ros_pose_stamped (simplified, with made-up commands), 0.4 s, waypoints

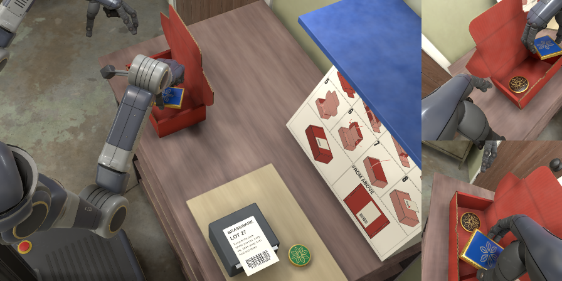R 455 105 878, 4 -2 -100, 57 82 1, 54, tips 15 9 124, 24 77 125, 7 77 125, -10 43 56, -22 42 51. L 406 335 906, -8 -24 -97, -94 34 0, 96, tips 15 12 123, 23 -106 124, 6 -106 125, -10 -40 66, -22 -39 59. Base. Camera 210 -648 1878, 24 48 -84, 90 -45 0
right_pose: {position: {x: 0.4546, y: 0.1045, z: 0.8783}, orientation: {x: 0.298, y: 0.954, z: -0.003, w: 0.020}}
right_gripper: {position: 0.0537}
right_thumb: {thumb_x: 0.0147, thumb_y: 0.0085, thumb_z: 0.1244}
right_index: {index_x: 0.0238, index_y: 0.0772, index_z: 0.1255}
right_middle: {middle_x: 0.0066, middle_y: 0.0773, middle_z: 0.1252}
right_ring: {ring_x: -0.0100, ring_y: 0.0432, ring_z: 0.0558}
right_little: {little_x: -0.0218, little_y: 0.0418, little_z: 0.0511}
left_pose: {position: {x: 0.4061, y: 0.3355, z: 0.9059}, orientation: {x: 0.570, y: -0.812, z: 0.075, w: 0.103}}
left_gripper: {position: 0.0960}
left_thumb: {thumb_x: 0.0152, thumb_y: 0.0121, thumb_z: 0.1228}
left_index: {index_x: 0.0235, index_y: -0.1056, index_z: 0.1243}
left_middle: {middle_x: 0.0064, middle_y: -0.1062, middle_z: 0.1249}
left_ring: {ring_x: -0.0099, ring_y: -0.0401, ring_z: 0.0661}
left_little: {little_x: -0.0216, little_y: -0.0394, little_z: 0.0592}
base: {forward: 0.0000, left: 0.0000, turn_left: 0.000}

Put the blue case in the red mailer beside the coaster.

right_pose: {position: {x: 0.4725, y: 0.1292, z: 0.8033}, orientation: {x: 0.298, y: 0.954, z: 0.001, w: 0.022}}
right_gripper: {position: 0.0372}
right_thumb: {thumb_x: 0.0167, thumb_y: 0.0327, thumb_z: 0.1212}
right_index: {index_x: 0.0227, index_y: 0.0654, index_z: 0.1236}
right_middle: {middle_x: 0.0062, middle_y: 0.0654, middle_z: 0.1220}
right_ring: {ring_x: -0.0101, ring_y: 0.0434, ring_z: 0.0556}
right_little: {little_x: -0.0214, little_y: 0.0418, little_z: 0.0512}
left_pose: {position: {x: 0.4056, y: 0.3348, z: 0.9063}, orientation: {x: 0.570, y: -0.812, z: 0.075, w: 0.103}}
left_thumb: {thumb_x: 0.0152, thumb_y: 0.0122, thumb_z: 0.1236}
left_index: {index_x: 0.0234, index_y: -0.1056, index_z: 0.1244}
left_middle: {middle_x: 0.0064, middle_y: -0.1061, middle_z: 0.1248}
left_ring: {ring_x: -0.0099, ring_y: -0.0402, ring_z: 0.0659}
left_little: {little_x: -0.0211, little_y: -0.0394, little_z: 0.0584}
base: {forward: 0.0002, left: -0.0003, turn_left: 0.000}
